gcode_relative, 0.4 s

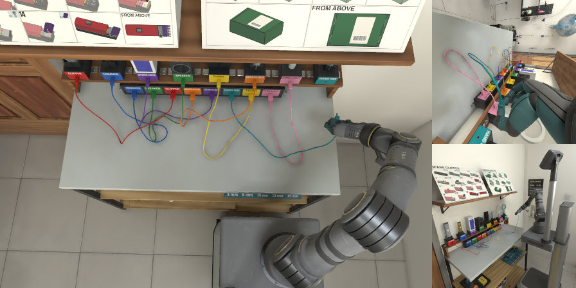R 452 -145 214, 71 -1 -71, 0 100 -1, 2, tips 14 28 90, 15 48 92, 6 38 53. Base. Camera 88 197 1145, 29 1 -96, 2 -100 0

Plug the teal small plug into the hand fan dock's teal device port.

G91 G1 X15.4 Y-0.4 Z-3.1 A0.0 B0.0 C0.0 S0.0
